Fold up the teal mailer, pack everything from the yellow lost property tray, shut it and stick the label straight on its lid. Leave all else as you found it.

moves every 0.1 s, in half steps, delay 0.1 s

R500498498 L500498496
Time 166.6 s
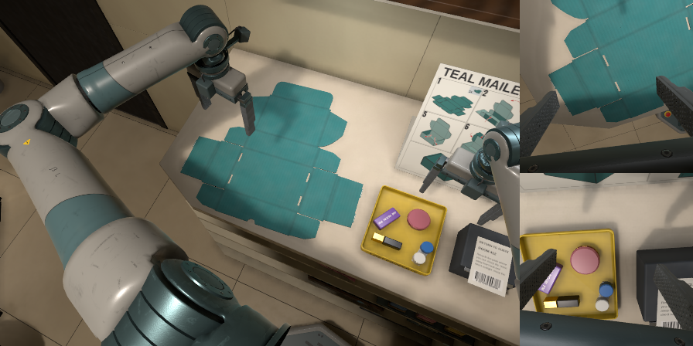C563 R594705328500600500580500440128e606667249 L465680380500600500580500439128e396617330

B500503502
B499510508
L498498498 B497520516
B496530523
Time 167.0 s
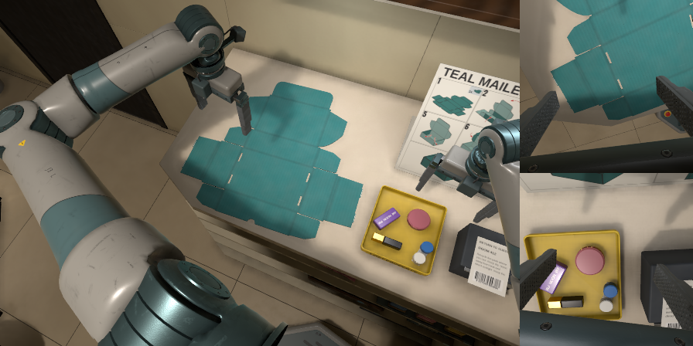C563 R591705331500600500581500441128e604667251 L461680380500600500581500441128e393617330

B495539530
B494547536
R498498498 B493552540
B492555543
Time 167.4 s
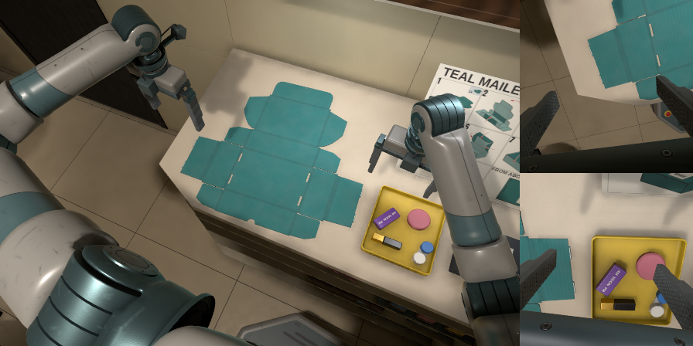C563 R562705347500600500586500449128e585667267 L428680384500600500586500449128e369617327

B491557545
B491557545
B492555544
B492552541
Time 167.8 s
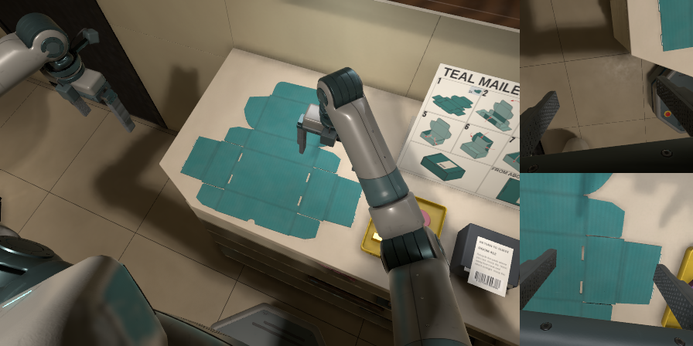C563 R521705365500600500592500461128e555667288 L383680383500600500592500460128e332616319

B493547537
B495539531
B496531525
B497522517
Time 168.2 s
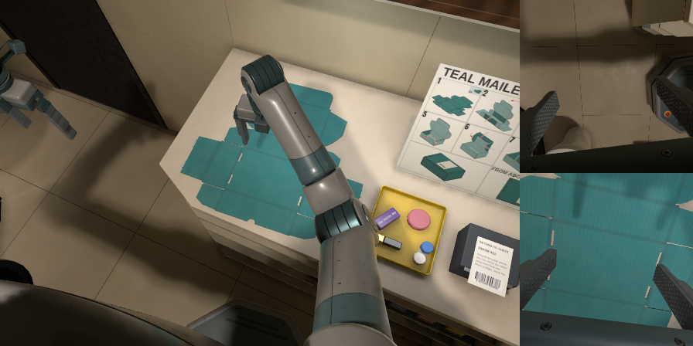C563 R486705374501600500596499470128e528667302 L347681378501600500595499470128e303617309

B499511509
hold
hold
hold
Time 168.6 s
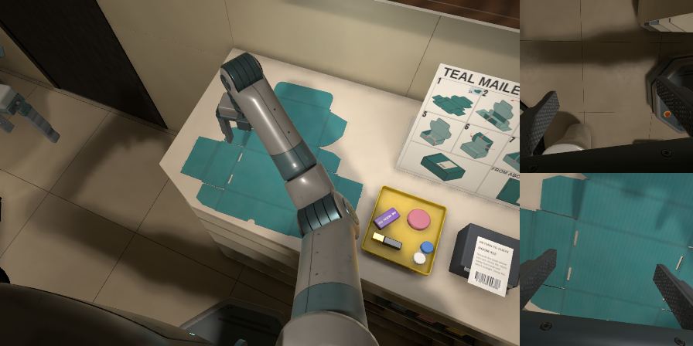C563 R479705376500600500596500473128e519667306 L340680377500600500596500473128e294617305

hold
hold
hold
hold
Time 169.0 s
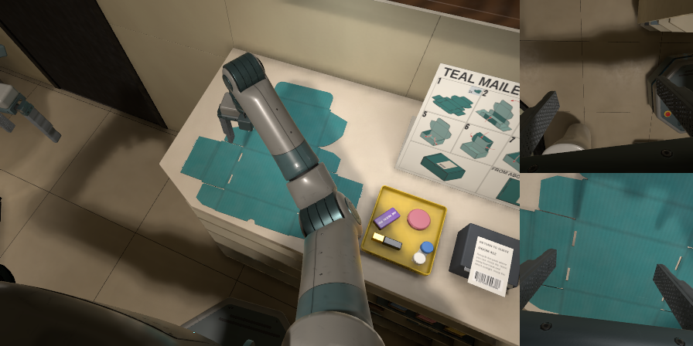C563 R479705376500600500596500473128e519667306 L340680377500600500596500473128e295617305

hold
hold
hold
hold
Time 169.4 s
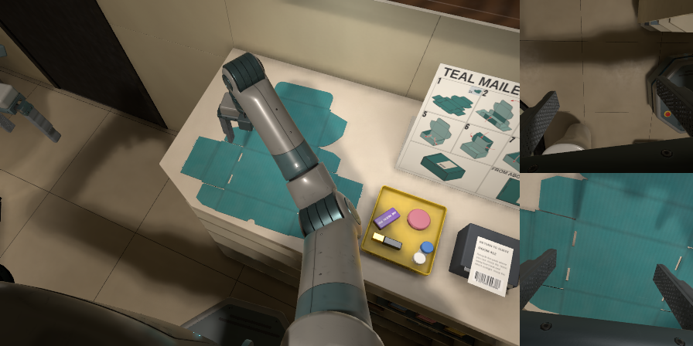C563 R480705376500600500596500473128e519667306 L340680377500600500596500473128e295617305

hold
R502502498 L502502496
R502516498e498516502 L502514496e504524504
R502534498e498534502 L502534496e504544504
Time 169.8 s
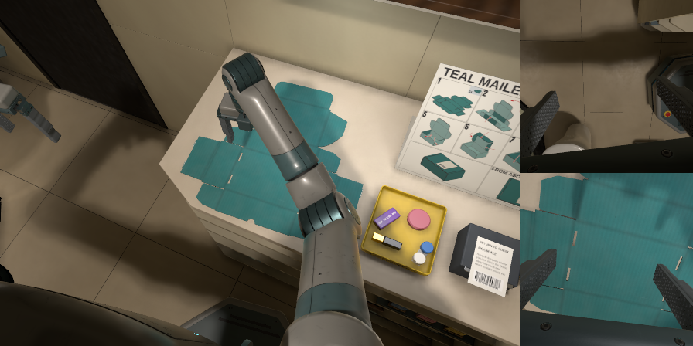C563 R480705376500600500596500473128e519667306 L340680377500600500596500473128e295617305

R502550496e498548502 L502550498e504558504
R502556498e498550502 L502556498e504560504
R502554498e498550502 L502552498e502558504
R502542498e498546504 L502540496e502554504
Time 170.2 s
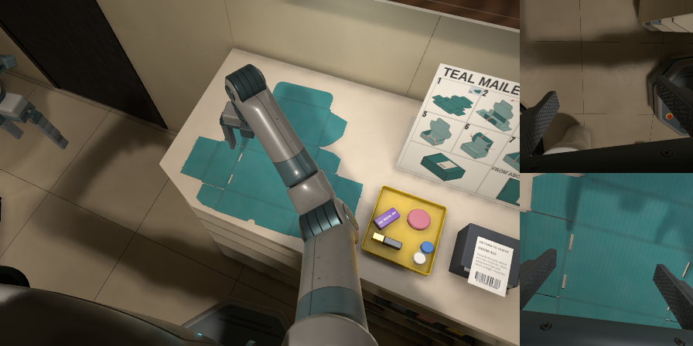C563 R480713376500600500596500473128e519675306 L340688377500600500596500473128e295624305

R502522498e496530506 L502522496
hold
hold
hold
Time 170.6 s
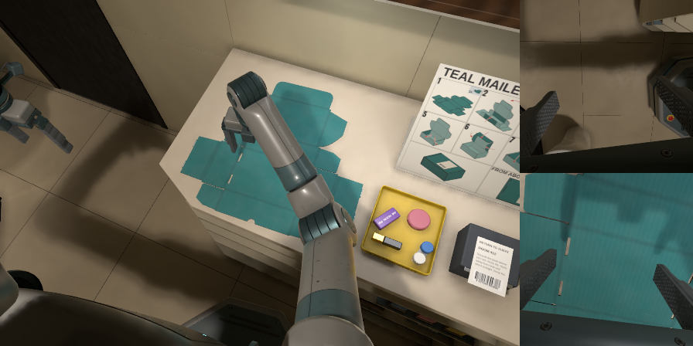C563 R480719376500600500596500473128e519681306 L341694377500600500596500473128e295631305

hold
R507500491496514506460e510498499 L529504486500490500460
R513500487495530512460e518502495 L558510474500480500460
R521498485493540515460e521506491 L590514462500472500460
R523498484493544517472e521508487 L603516455500468500460
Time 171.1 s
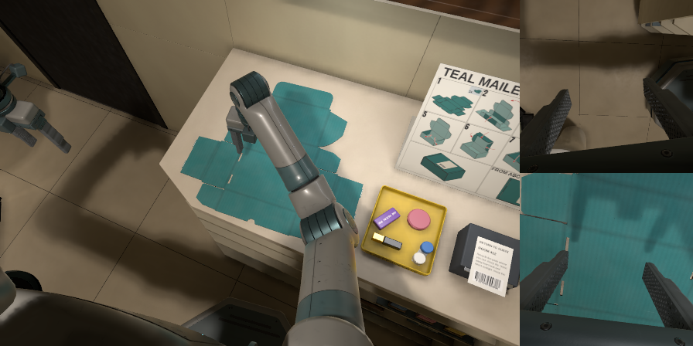C563 R480719375499600499595501469098e521681306 L343695376500600500597500476095e295633306

R521498487491544517500e529504490 L609518452500466500460
R519498487491544517500e543498491 L609520452500464500478e541556535
R519498487491542517500e553494490 L609520452500464500500e541540543
R519496487493542517500e559492488 L609518454500464500500e541530547
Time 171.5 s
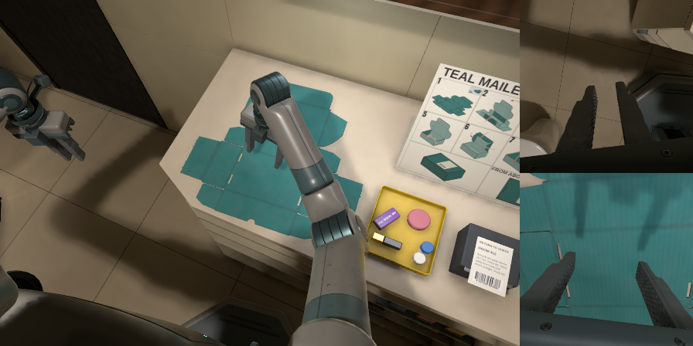C563 R484719373487599496581508442064e526683303 L363699367500600500600500498026e301644310

R521498487493542517500e563492484 L609518452498464500500e546526553
R521496487491544517500e563492484 L609518452498464500500e550524557
R521496487491544519500e565490482 L609518452500464500500e554526558
R521496489491542519500e565490480 L609518452500464498500e560522562
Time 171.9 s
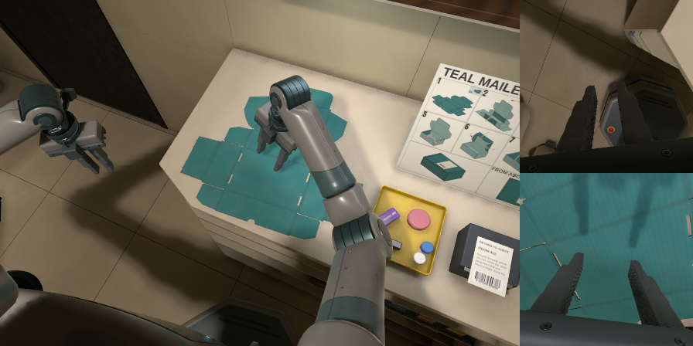C563 R487719371476597496562512422060e537681300 L382702359499600499598501520026e309649319

R521498489493542519500e566488475 L609520452500464498500e566524564
R521496489491542517500e554496472 L609518450498464498500e573520567
R521498489491544517500e538508467 L609518450500464500500e581518569
R519496489491544517500 L609518452500464500500e587516568
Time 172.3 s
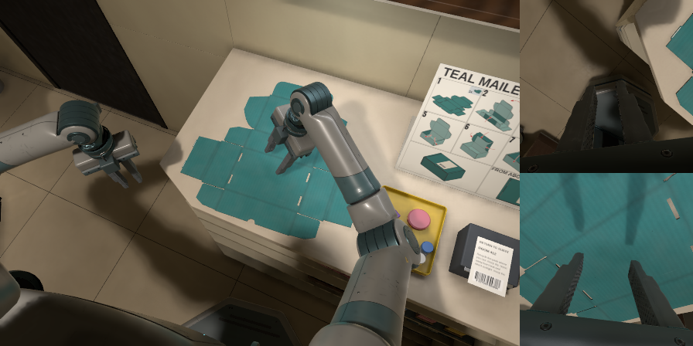C563 R491719369465594499538513408060e549680296 L401706351499600499591501541026e321653330

R519498489493542517500 L609518452500464500500e593510570
R521498491493542517500 L609520452500464498500e601512563
R523498490493542517500 L609520452500464500500
R521496491491544517500 L609520452498464500500
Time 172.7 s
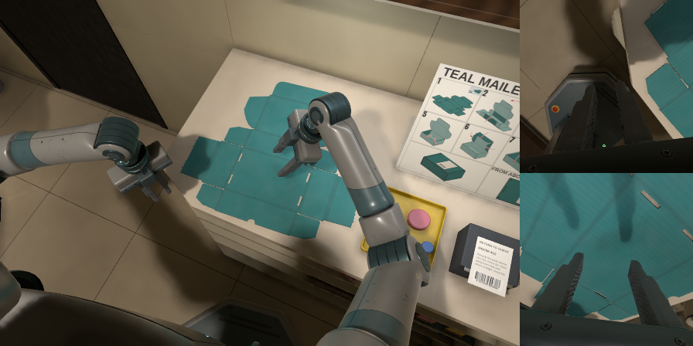C563 R494718368457590504514511402060e552684288 L418709344499600499582501558026e337655342

R521496491491544517500 L609518452498464500500e617538534
R521498491491542517500 L607518453500466498500e616532528
R521504491493542517500 L607518455500466500500e618534520
R522516493493540517500 L605522455500466500500e616548502
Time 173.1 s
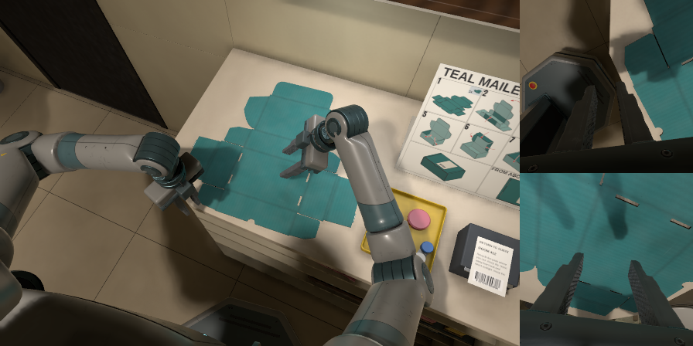C563 R498718367451586512486506401060e554689280 L437713336499600498567502574026e358662349

R516540493495530512500 L595530459500468500500e604550491
R510560495 L580542464500472498500e581548480
R502564496500506502500 L551556478e545540477
R498552500 L526562492502492498500e513530479
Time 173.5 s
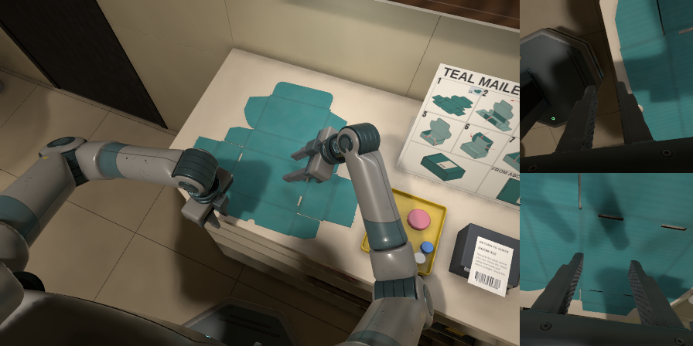C563 R502724366446582520464500407060e553694272 L457719328499600498549502587026e377671348

R498532498 L506546500
L500524500
hold
hold
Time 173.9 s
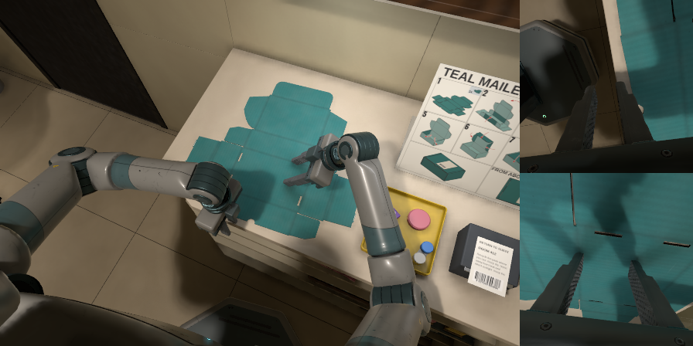C563 R502729366446581521464500407059e552695270 L460727326499600499546501589026e379675345

hold
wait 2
L498498502
L498496502
hold
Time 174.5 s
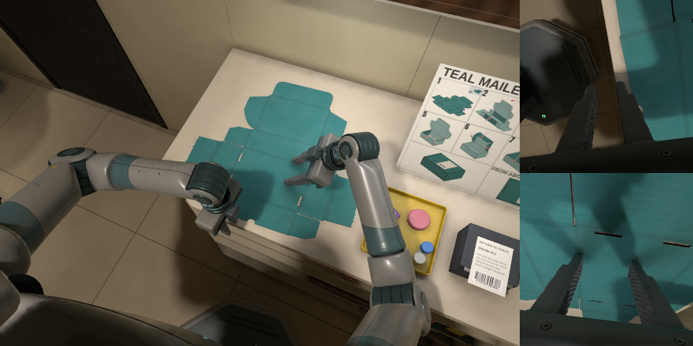C563 R502729366445581521464500407059e552695270 L460727327500600499546501589026e379675345

hold
hold
L500512502
L500524502
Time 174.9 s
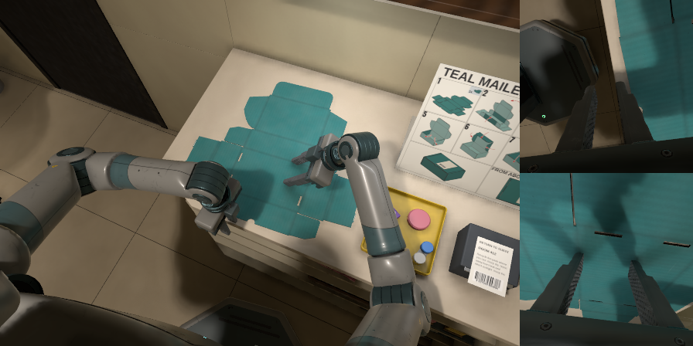C563 R502729366445581521464500407059e552695270 L460727327500600499546501589026e378675345

L498528502
L500520504
L505510512
L507504520
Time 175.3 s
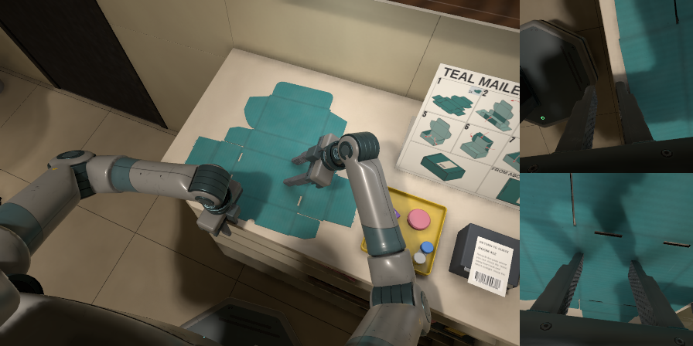C563 R502729366445581521464500407059e552695270 L460731327500600499546501589025e378676344

L507502522
L507500518500500500500
L505486514
L505468516
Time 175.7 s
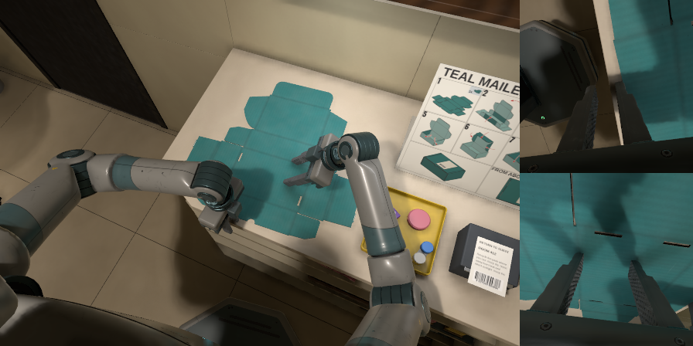C563 R502729366446581522464500407059e552695270 L460731329499600498546503589025e378676344

L507452520
L512442525
L519442539
R496520494498498498500 L526444554e520458533
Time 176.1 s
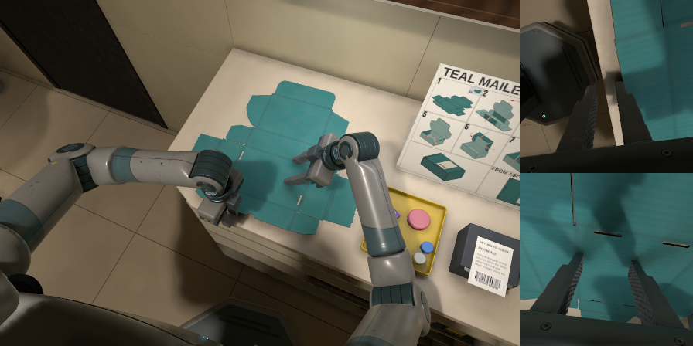C563 R502729366446581522463501407059e552695270 L461724332498600497546503589024e380673346

L531460568
L535478578
L538502584
L536526586
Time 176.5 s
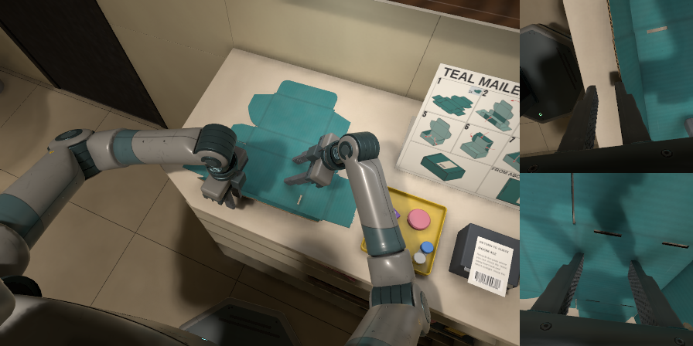C563 R502729366446581522463501407059e552695270 L464716340498600497546503589023e383667352

L531546576
L522560559
L512548533
L505516514
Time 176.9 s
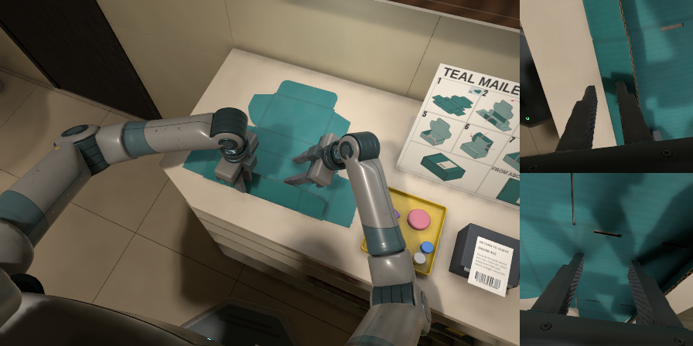C563 R502729366446581522463500407059e552695270 L471722355499600498546502589025e387665353

L495494490
L488478473e490494503
L483460457e488490505
L480448449
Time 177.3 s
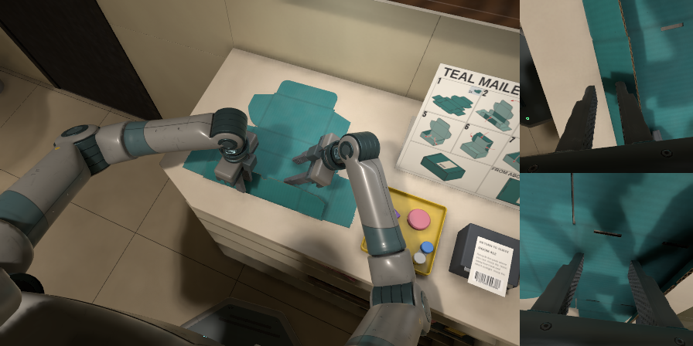C563 R502729366446581522463500407059e552695270 L470720353499600499546501589026e387665353

L485440459
R494516494 L488440477500502500500
R494504494 L495452514500512502500
R494486494 L500468552502524502500e502454526
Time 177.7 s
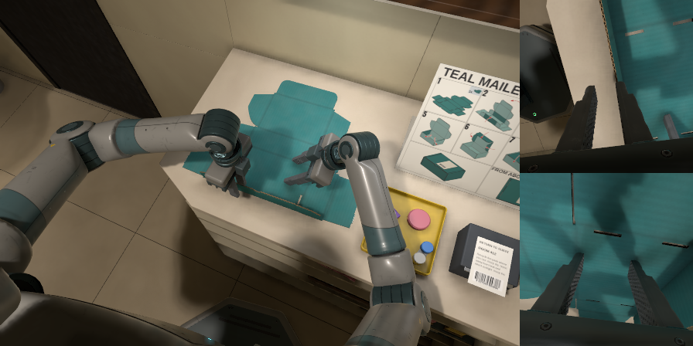C563 R502729366446581522463500407059e552695270 L467711347500600499547501588026e385663354

R496470504498498496500 L504480584502536504500e499426540
R499456518 L503482600504542504500e499420540
R503464540497498492500 L499484602504544504500e502430532
R506480554497500490500 L499490600504544502500
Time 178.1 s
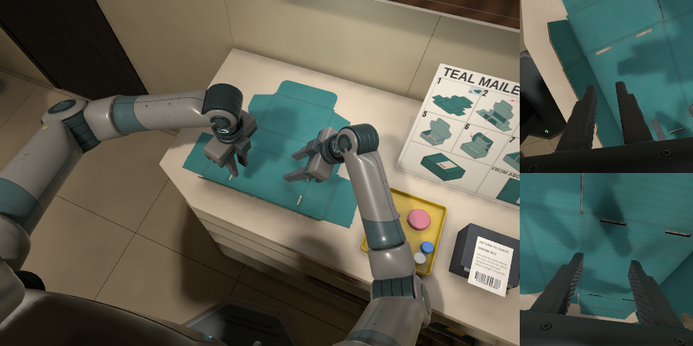C563 R502724368447582521463500407060e552694273 L468707362497600501565501576026e386652360

R506492566495500488500 L494498595504544502500
R509496570495500488500 L492504593504544502500
R509496570497500488500 L490508589504544504500
R509496570497500488500 L490512585504544504500
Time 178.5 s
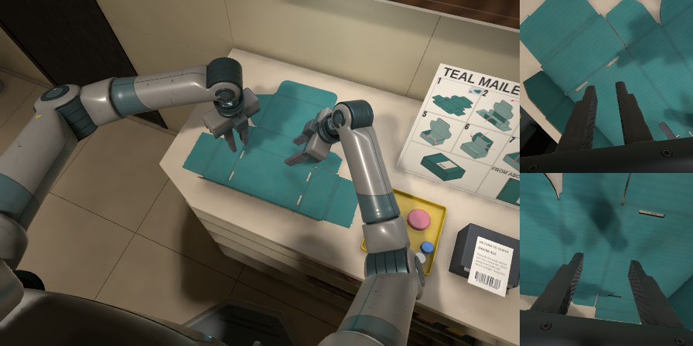C563 R503723380453586518464499407060e550688285 L467707379496600503583501556026e386645363

R511498569497500488500 L490512583506546504500
R511496569497500488500 L490512583506546502500
R509498570497500488500 L488512585506546502500
R509496570497502488500 L488514585506544502500
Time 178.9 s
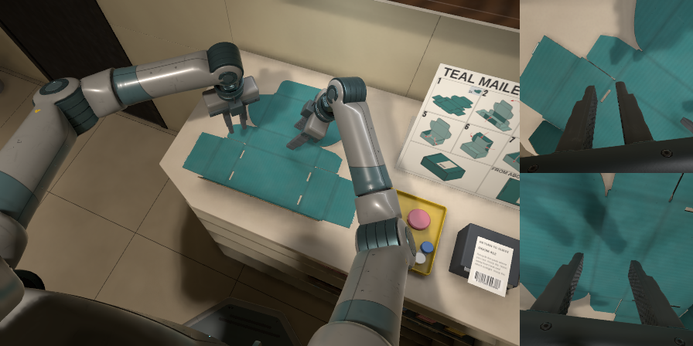C563 R505723393458590516464499407060e546680297 L466709394496600507595502531026e387641364

R509496568497502488500 L488514583506544504500
R511498567497500488500 L490514583504544504500
R510504561497500488500 L490512583504544504500
R508512554497500490500 L490512583506544504500
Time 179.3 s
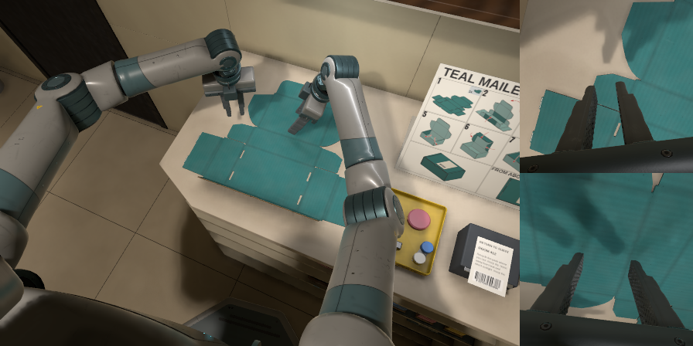C563 R507723405464593513464499407060e540670310 L464712410496599510600504505026e389639365

R504524534 L490512583506546504500
R503532516 L490514583506544504500
R502534502 L493524577504542502500
R502530496 L494538565504536502500
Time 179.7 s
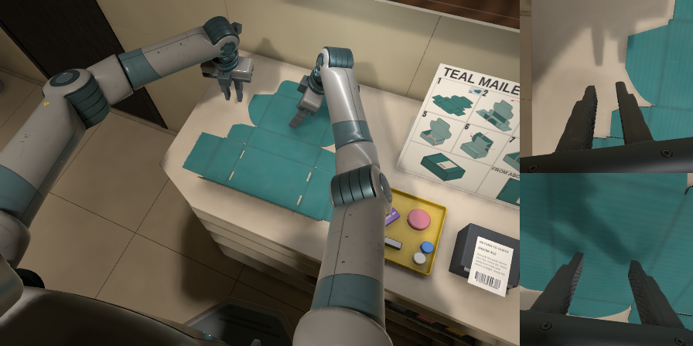C563 R508727411468594512464499407060e534662317 L462715425497599513597506478026e395637366

R500526496 L499554540504524502500
R498524496 L501562518
R498526496 L504548502502504500500
L502526500
